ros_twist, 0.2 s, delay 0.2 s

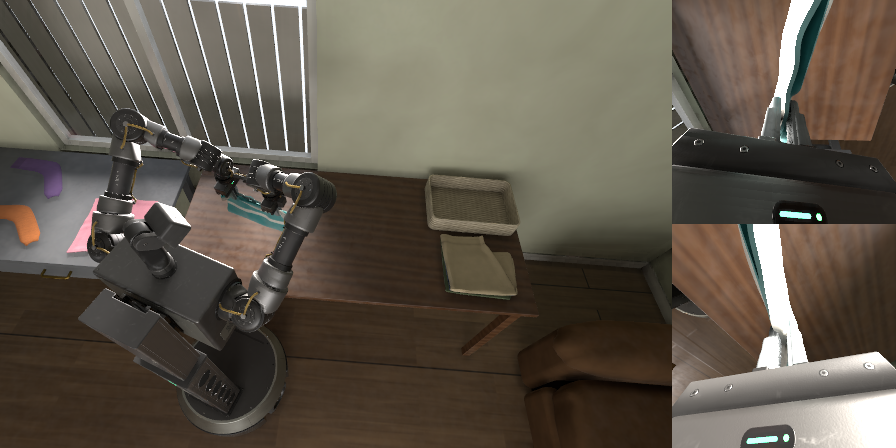R 490 -93 284, 14 0 -99, 99 1 14, 9. L 489 101 284, 15 0 -99, -99 0 -15, 9. Base. Camera -197 -596 1408, 53 20 -82, 40 -92 4

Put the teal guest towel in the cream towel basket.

right_twist: {linear: {x: 0.000, y: 0.000, z: 0.000}, angular: {x: 0.00, y: 0.00, z: 0.00}}
right_gripper: {position: 0.005}
left_twist: {linear: {x: 0.000, y: 0.000, z: 0.000}, angular: {x: 0.00, y: 0.00, z: 0.00}}
left_gripper: {position: 0.005}
cmd_vel: {linear: {x: 0.000, y: 0.000}, angular: {z: -0.06}}
